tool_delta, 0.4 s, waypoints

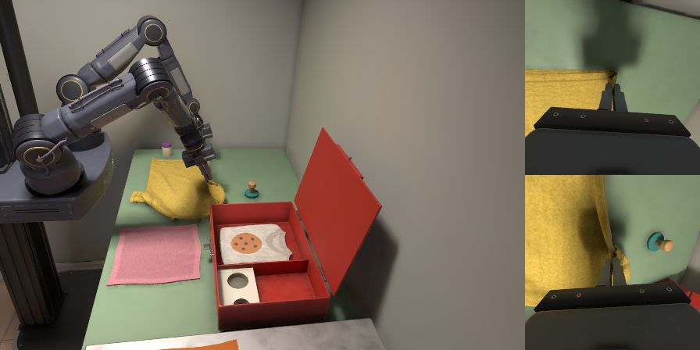R -149 727 1196, 34 94 5, 93 -34 16, 3. L -195 765 1455, 27 96 4, 95 -28 16, 3. Base. Camera 815, 4 51 86, 100 -7 0

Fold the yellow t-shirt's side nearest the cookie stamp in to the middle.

R500458505473500500497 L501486505471500500497 B500500500
